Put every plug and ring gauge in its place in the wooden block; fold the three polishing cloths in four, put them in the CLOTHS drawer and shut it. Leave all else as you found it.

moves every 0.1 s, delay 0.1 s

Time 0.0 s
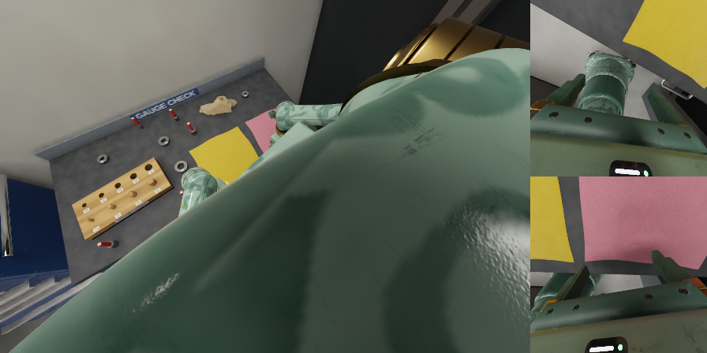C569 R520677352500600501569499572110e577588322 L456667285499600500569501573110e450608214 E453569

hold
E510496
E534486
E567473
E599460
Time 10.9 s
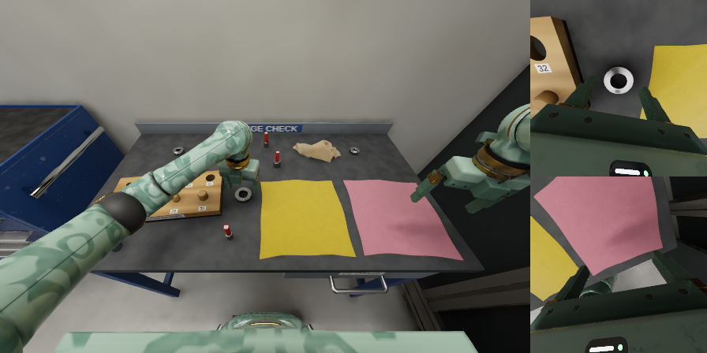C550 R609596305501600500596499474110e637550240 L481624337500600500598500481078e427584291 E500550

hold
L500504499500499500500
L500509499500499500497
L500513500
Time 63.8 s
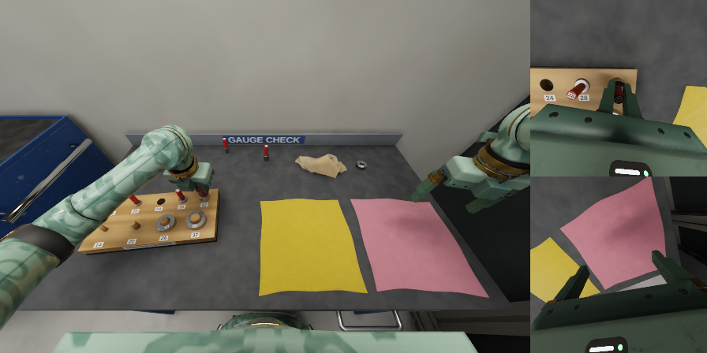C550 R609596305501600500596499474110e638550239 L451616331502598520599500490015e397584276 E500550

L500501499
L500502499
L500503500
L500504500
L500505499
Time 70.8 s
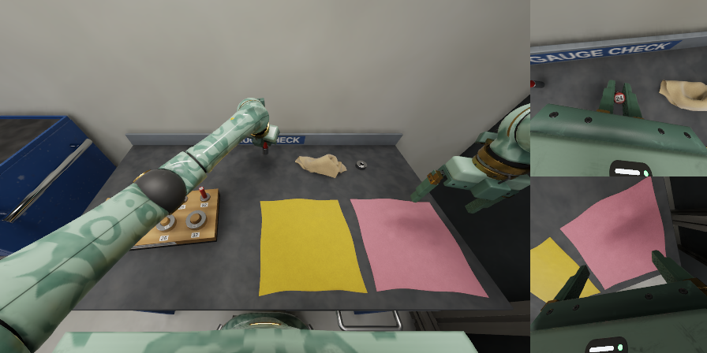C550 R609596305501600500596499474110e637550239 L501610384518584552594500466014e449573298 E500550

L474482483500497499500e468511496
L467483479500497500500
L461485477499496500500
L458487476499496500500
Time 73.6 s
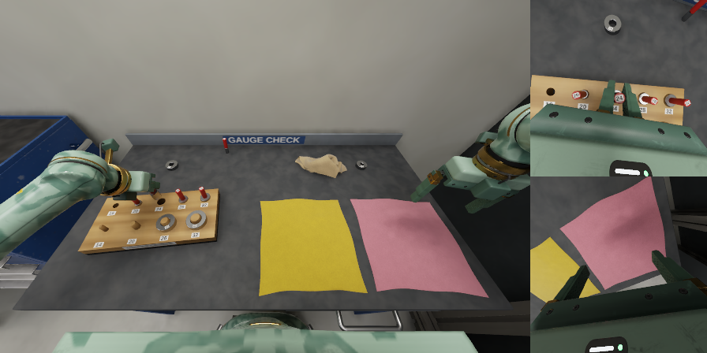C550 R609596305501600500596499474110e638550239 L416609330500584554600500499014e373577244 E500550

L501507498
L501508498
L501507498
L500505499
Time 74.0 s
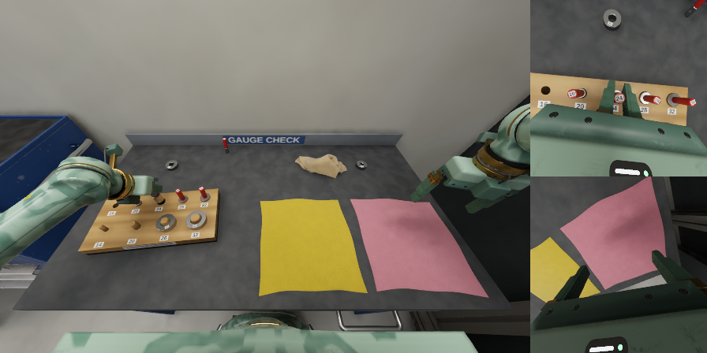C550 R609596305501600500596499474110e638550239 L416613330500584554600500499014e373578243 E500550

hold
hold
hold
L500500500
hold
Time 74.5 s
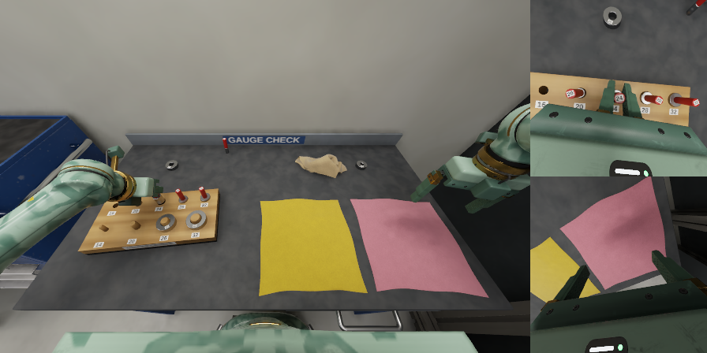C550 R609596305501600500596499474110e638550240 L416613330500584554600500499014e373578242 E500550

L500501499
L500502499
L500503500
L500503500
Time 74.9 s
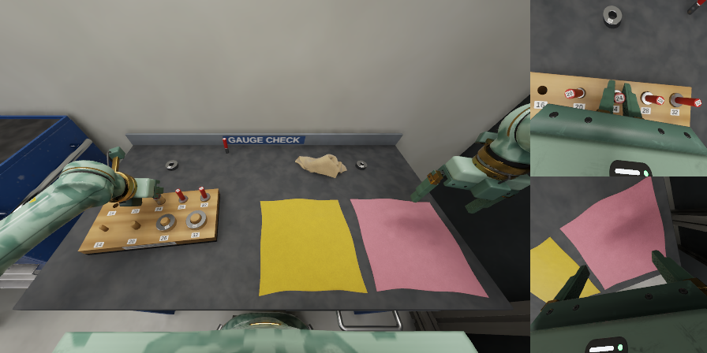C550 R609596305501600500596499474110e638550240 L416615330500584554600500499014e374579242 E500550

L500503499
L501502499
hold
hold
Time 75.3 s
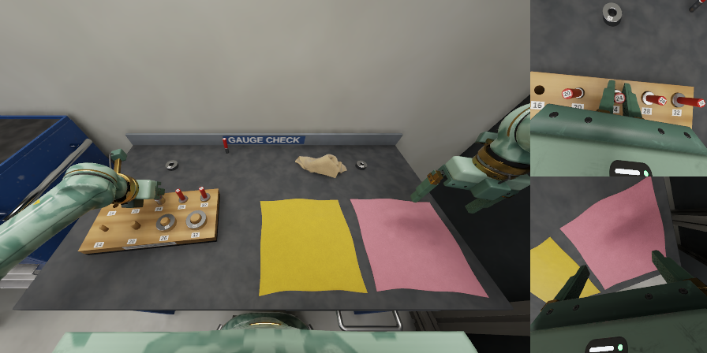C550 R609596305501600500596499474110e638550239 L416616330500584554600500499014e374580242 E500550

hold
L499502500
L499504500
L500506499
L501507499
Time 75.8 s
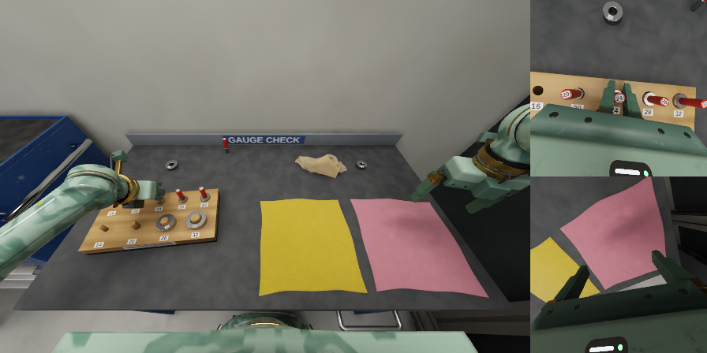C550 R609596305501600500596499474110e638550239 L416618330500584554600500499014e374580241 E500550

L501506499
L500504499
hold
hold
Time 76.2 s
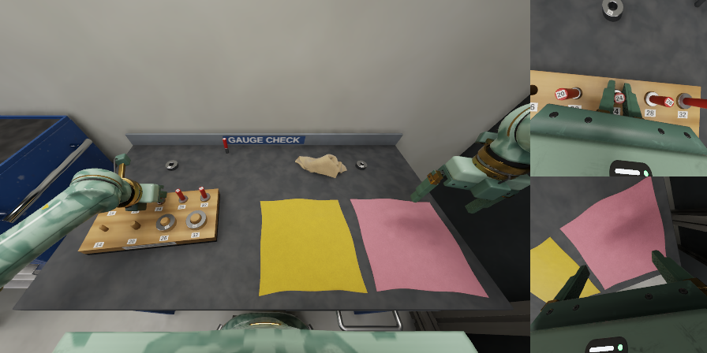C550 R609596305501600500596499474110e638550240 L416620330500584554600500499014e375581241 E500550

hold
L500499500500500500524
L500500500
hold
hold
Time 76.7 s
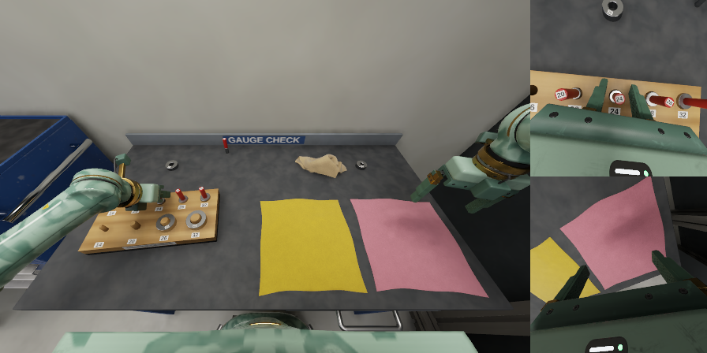C550 R609596305501600500596499474110e638550240 L416620330500584554600500499038e375581241 E500550

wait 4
L500491499
L500482499
L500475499
L499472498
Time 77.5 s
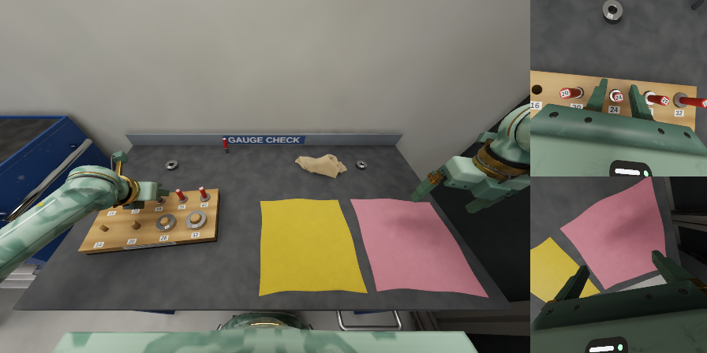C550 R609596305501600500596499474110e638550240 L416615329500584554600500499038e373578242 E500550

L499476498
L500483499
L501491500
L500497500
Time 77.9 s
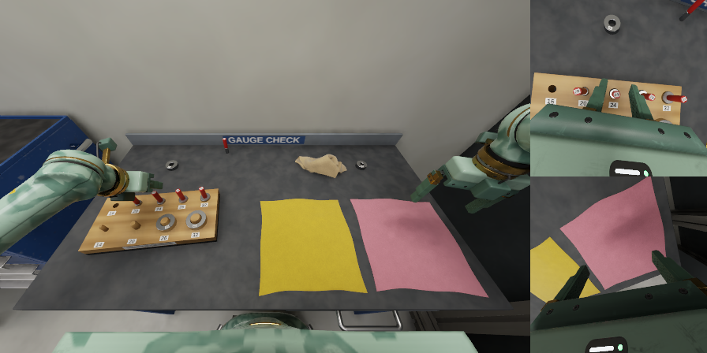C550 R609596305501600500596499474110e638550240 L416606329500584554600500499038e371574244 E500550

hold
hold
L506499509
L513498519501501500503
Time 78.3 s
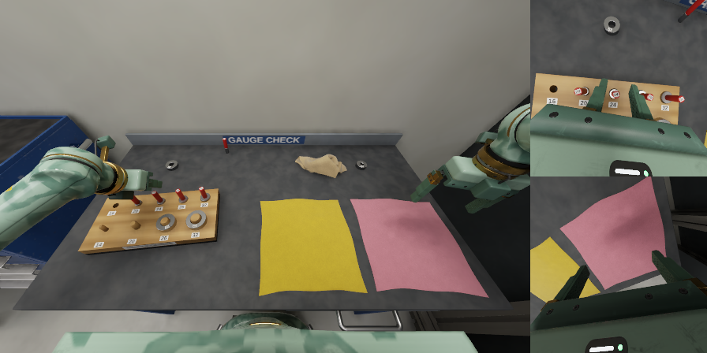C550 R609596305501600500596499474110e638550240 L417605331500584554600500499038e373576246 E500550

L518498527501502500500
L521498532
L524497534501502500500
L525497534
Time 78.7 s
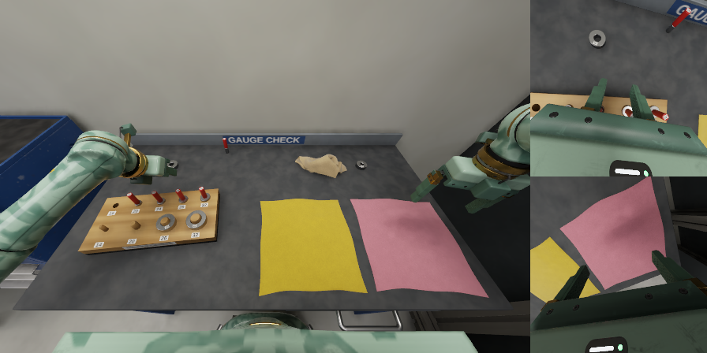C550 R609596305501600500596498474110e638550240 L426605344502584555600500496041e383583260 E500550

L524498533501502500500
L523499534501502500503
L523499534
L523500533501501500504
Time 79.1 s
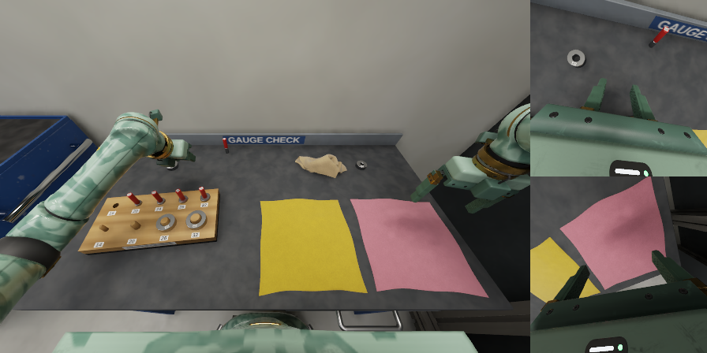C550 R609596305501600500596498474110e638550240 L435605357503583555600500494044e393585271 E500550

L523502533
L523504533501501500500
L523506533501502500500
L522508533501501500503
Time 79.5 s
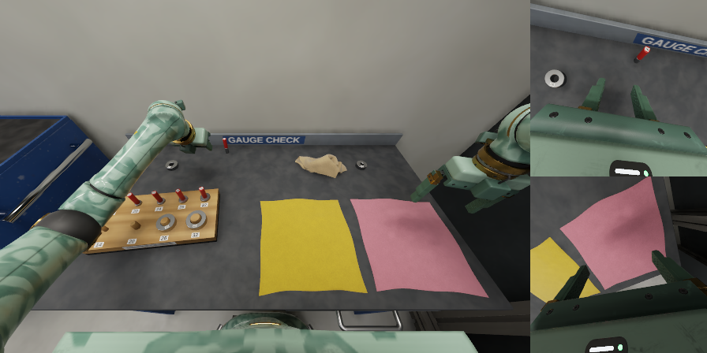C550 R609596305501600500596499474110e637550240 L447606374505583555600500492046e409584285 E500550

L522510532501501500500
L522511531
L517509525501501500500
L511506517
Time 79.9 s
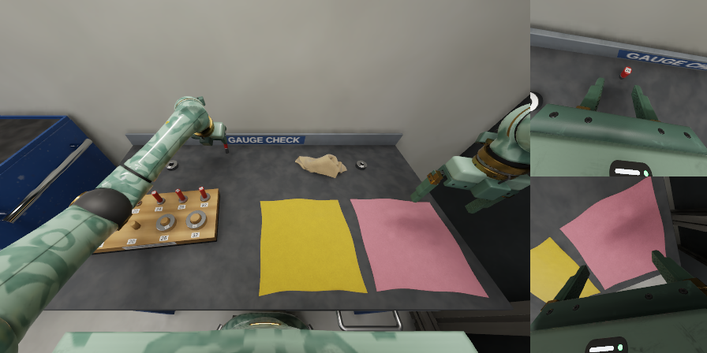C550 R609596305501600500596499474110e637550239 L456611387505584555600500490049e422579293 E500550

L505503508
hold
hold
L500504502501500500497
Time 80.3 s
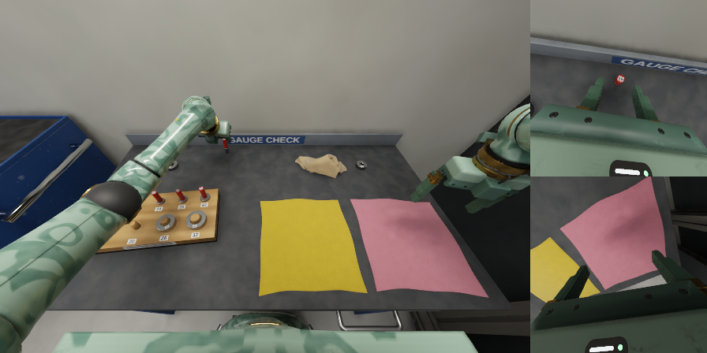C550 R609596305501600500596499474110e637550240 L457612390505583555600500490049e425578294 E500550

L500509506501500500492
L501513509
L502515511500500500495
L502516512
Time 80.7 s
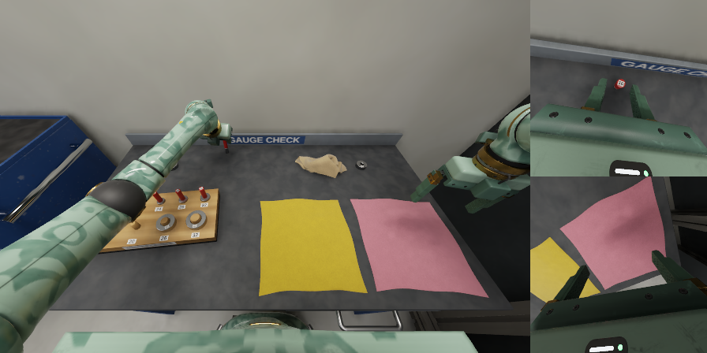C550 R609596305501600500596499474110e637550239 L458617394505583556600500490036e429577296 E500550

L501515511
L501512509
L501508506
L500503502
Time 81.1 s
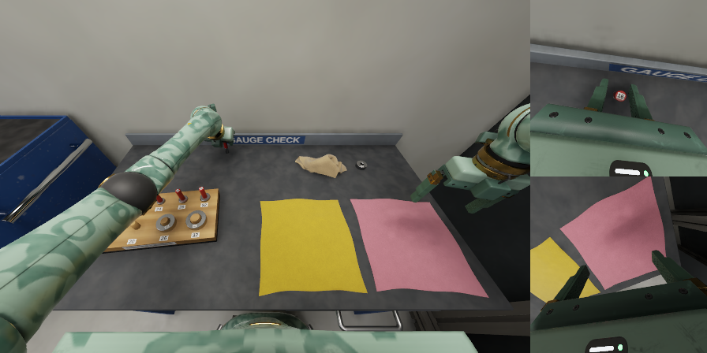C550 R609596305501600500596499474110e637550239 L459623398506583555600500490036e434574298 E500550

L499500500500500500497
hold
hold
hold
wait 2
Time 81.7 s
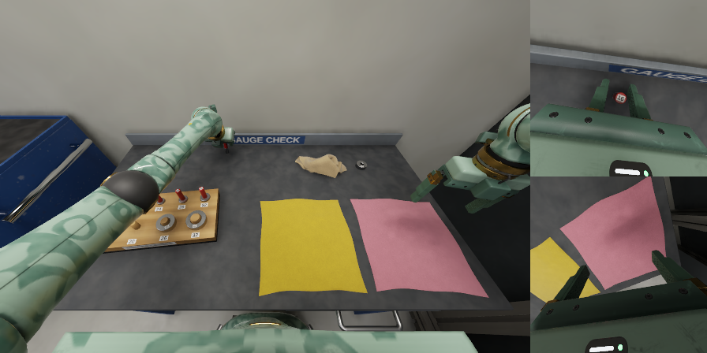C550 R609596305501600500596499474110e637550239 L459623398506583555600500490033e435574298 E500550

L500500500500500500467
hold
L500499499
hold
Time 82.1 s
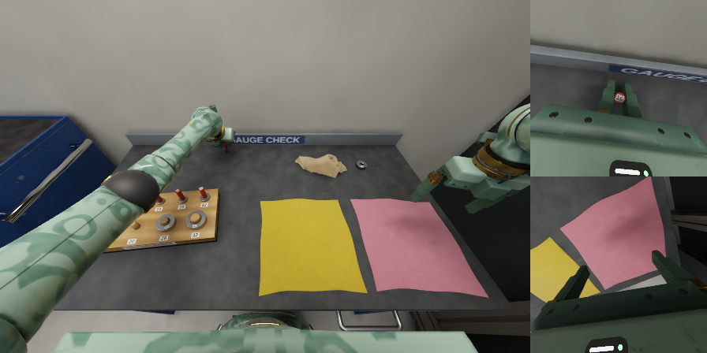C550 R609596305501600500596499474110e637550239 L459624398505583555600500490014e435574298 E500550

hold
hold
L500487499
L500475497
L498470494500499500500
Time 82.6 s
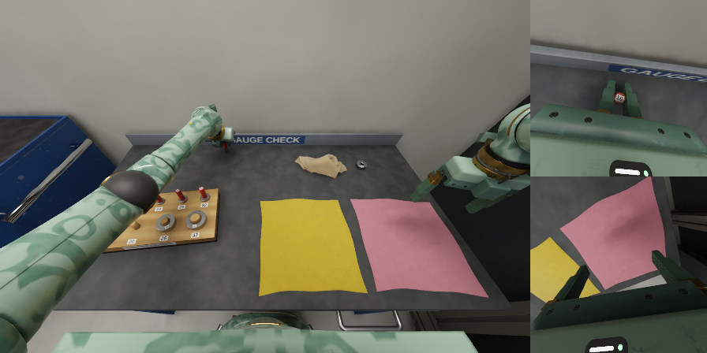C550 R609596305501600500596499474110e637550239 L459620397505583556600500490014e433574298 E500550

L496470491500498500500
L488474487500497500500
L480478483500496500500
L471481479500495500500
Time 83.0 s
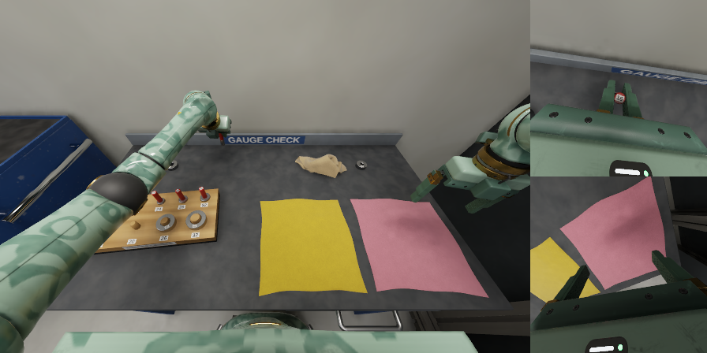C550 R609596305501600500596499474110e637550239 L456609394504583556600500493014e427575297 E500550

L465482476499495500500
L461485473499495500500
L458488472499495500500
L457491471499495499500e462504478
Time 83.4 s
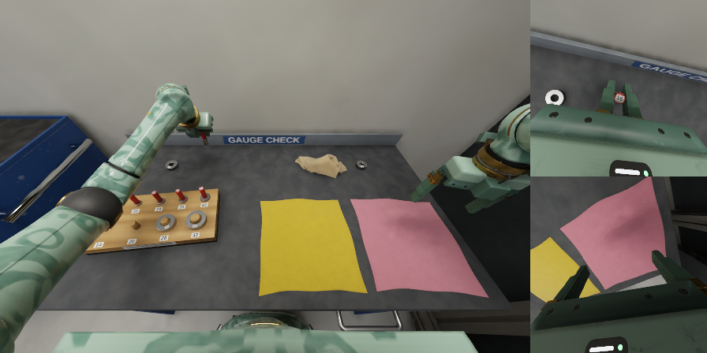C550 R609596305501600500596499474110e637550239 L442601384500583556600500500014e414579290 E500550

L458493471499496500500
L461496471499496500500
L464499472499495500500
L464500471499495500500
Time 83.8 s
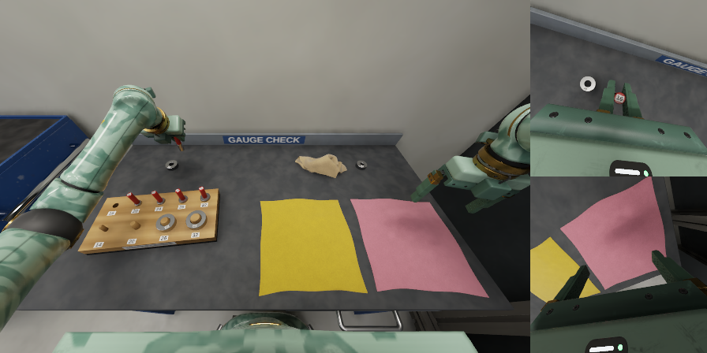C550 R609596305501600500596499474110e638550239 L424597371496583556600500507014e398581280 E500550

L463501471499496500500
L462502469500496500500
L462501468500496499500
L463501468499496499500
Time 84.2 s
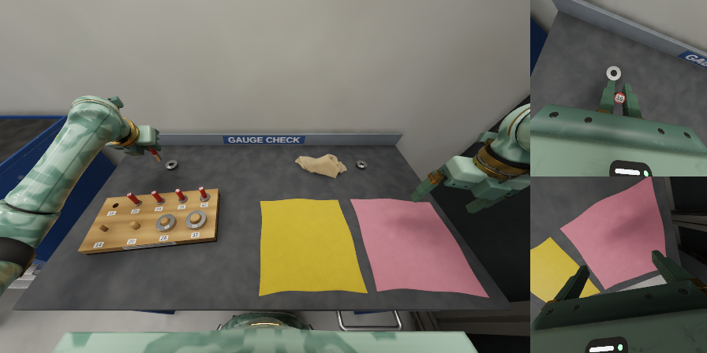C550 R609596305501600500596499474110e638550239 L406598356492582556599500514014e381579262 E500550

L464502468499496500500
L466503468499495500500
L469503469499495500500e479481463
L472502470500496500500e482479464
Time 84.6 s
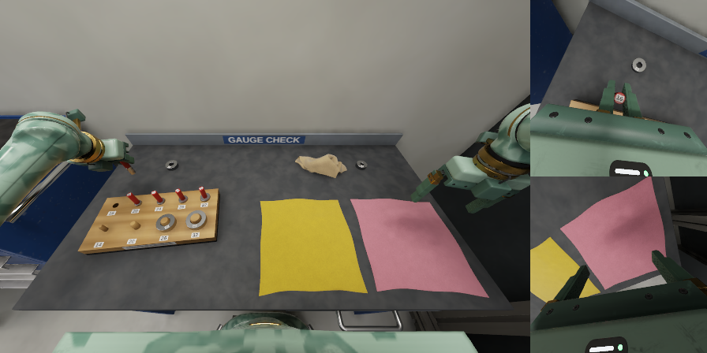C550 R609596305501600500596499474110e638550239 L392598344489583555598500519014e373573250 E500550

L476504471500496500500e485478466
L482511473e490484469
L488519475499499500500e498500472
L492521480e503510477
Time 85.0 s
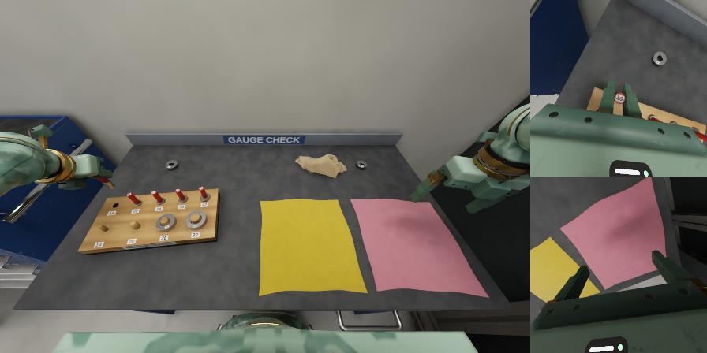C550 R609596305501600500596499474110e638550240 L382601332487583555597500524014e366565234 E500550

L495519487500499500500
L497511493
hold
hold
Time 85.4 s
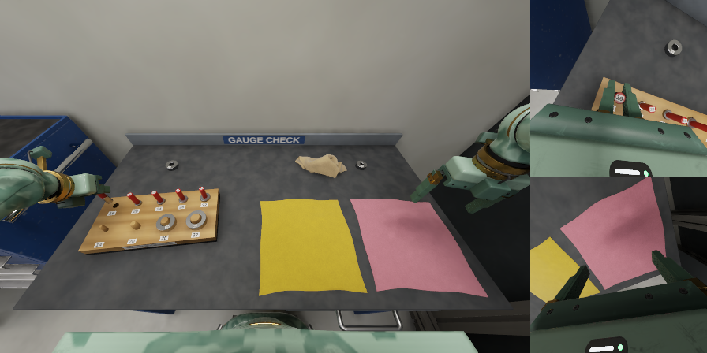C550 R609596305501600500596499474110e638550240 L380609326486583554597500525014e368570227 E500550

hold
L500500500
hold
L501502500
L502505501
L502508501
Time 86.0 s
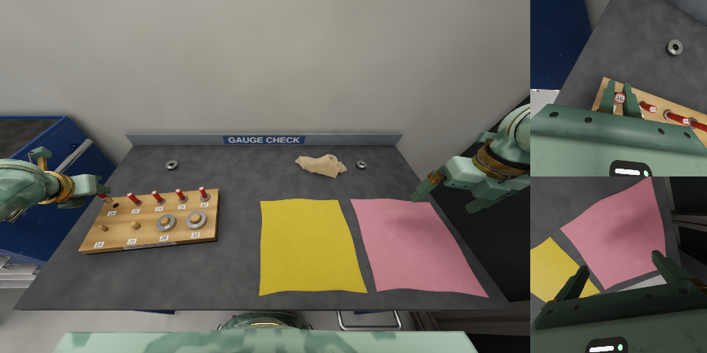C550 R609596305501600500596499474110e638550240 L380610326486583554597500525014e368571227 E500550

L501509500
L501508500
L500505500
L500502500
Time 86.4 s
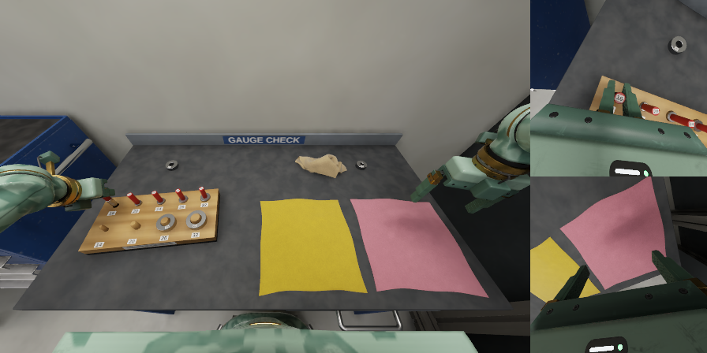C550 R609596305501600500596499474110e638550240 L381613327486583554597500525014e369572227 E500550

hold
hold
L500499499
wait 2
L500500499
L499501499
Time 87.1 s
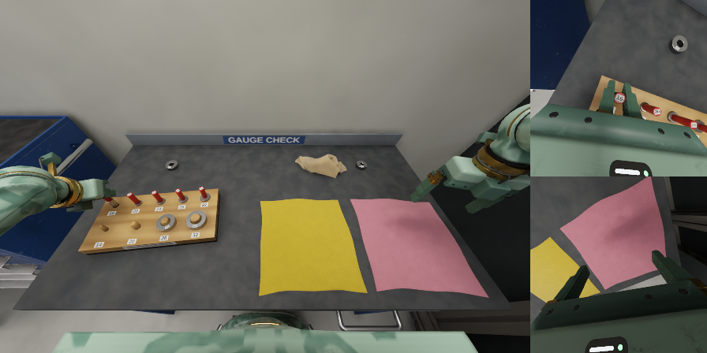C550 R609596305501600500596499474110e638550240 L380614326486583554597500525014e369573227 E500550

L499502499
L500502500
L500503500
L500503500
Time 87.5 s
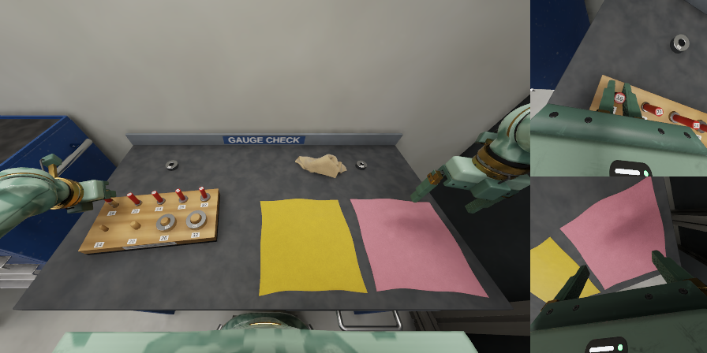C550 R609596305501600500596499474110e638550240 L380615326486583554597500525014e369573227 E500550

L500503499
L500502499
hold
hold
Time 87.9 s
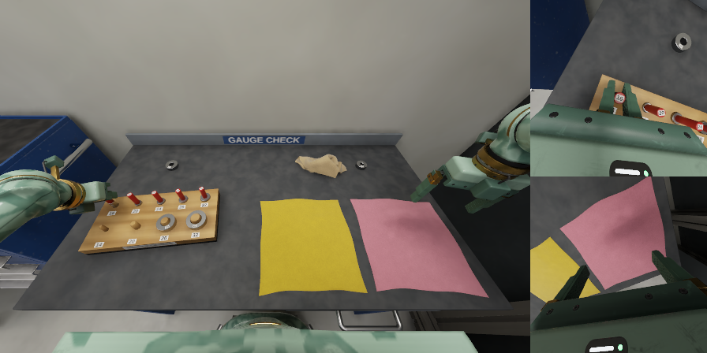C550 R609596305501600500596499474110e638550240 L380616326486583554597500525014e369574226 E500550

hold
L500502500
L500504500
L500506500
L500507499
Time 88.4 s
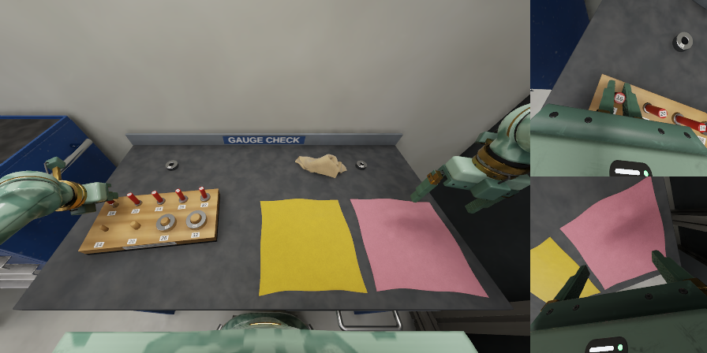C550 R609596305501600500596499474110e638550240 L380618326486583554597500525014e370575226 E500550

L501506499
L500504499
L500501500
L500500500
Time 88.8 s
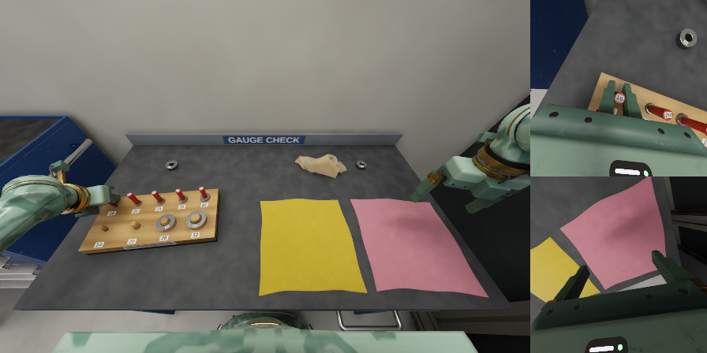C550 R609596305501600500596499474110e638550240 L380620326486583554597500525014e371576226 E500550

hold
hold
L500500500500500500524
hold
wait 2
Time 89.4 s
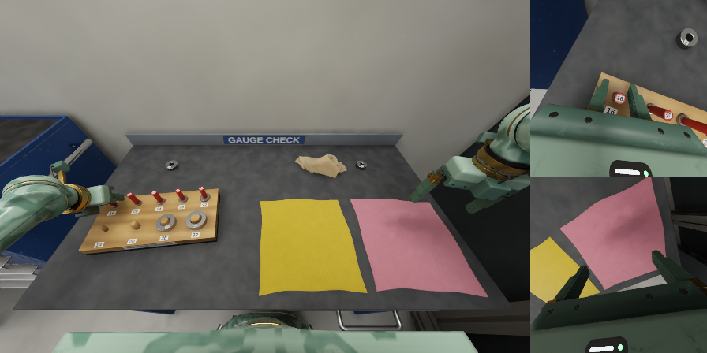C550 R609596305501600500596499474110e638550240 L380620326486583554597500525038e371576226 E500550

L500500499
hold
hold
hold
L500492500
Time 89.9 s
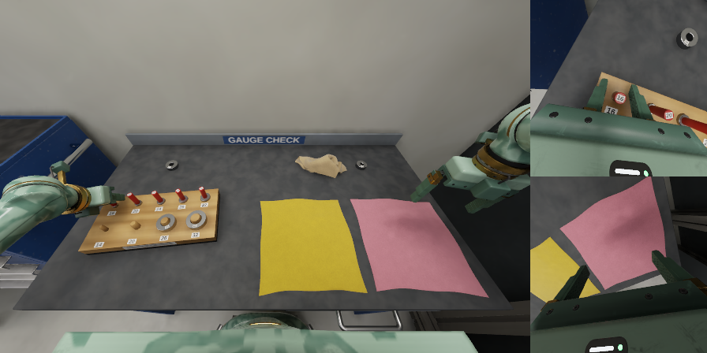C550 R609596305501600500596499474110e638550240 L380620326486583554597500525038e371576226 E500550

L500482499
L500475498
L500472498
L500476499
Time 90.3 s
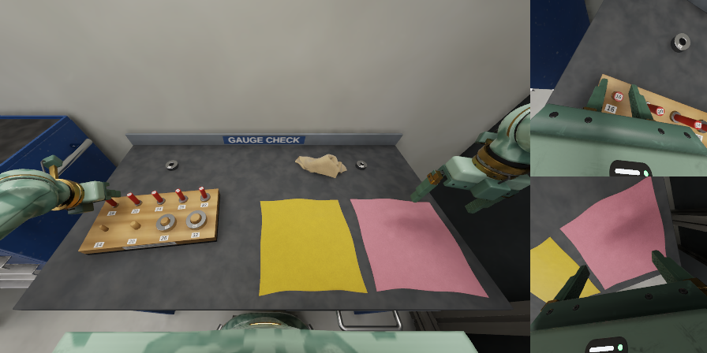C550 R609596305501600500596499474110e638550240 L380614326486583554597500525038e369572226 E500550

L500483499
L500491500
L500497500
hold
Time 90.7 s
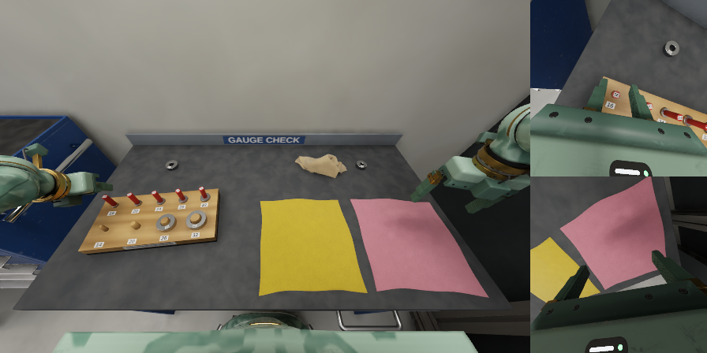C550 R609596305501600500596499474110e637550240 L381606326486583554597500525038e367567227 E500550

hold
R499501513502500500496 L504500510498501500503
R499503526504499499489 L507500520497501499507e498492528
R499506537505499499500 L508500528496501499500e505508534
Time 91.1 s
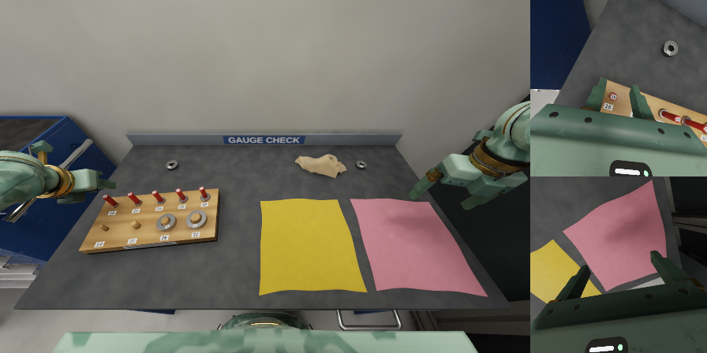C550 R609596311502600502597499474099e636556244 L382606330487584552597500524045e366565233 E500550

R498508542506500499493 L511500531495502499505e513520540
R497509544507499498500 L513499533495502499500
R496511545508499498493 L515499533495502498504
R495513546509499498500 L516499532494502498500
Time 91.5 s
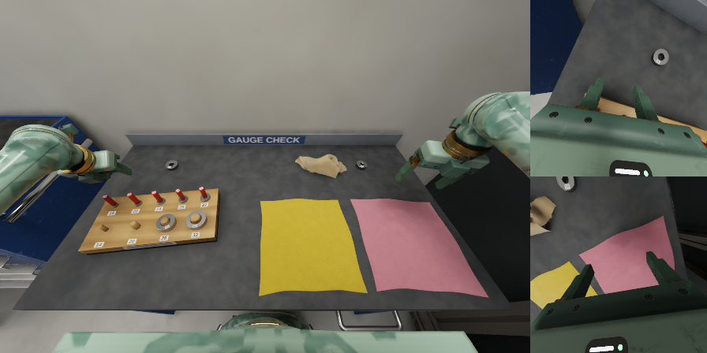C550 R608601330503599511597500475085e627568258 L387606344490589545598500522054e373574251 E500550

R494515545508499498494e472527527 L516499530494502499504
R493515543508499498500e471525525 L517502527495502499500
R492516542509499498493e472520522 L517506526496502499503
R492518540509500498500e473516520 L517512525496502500500
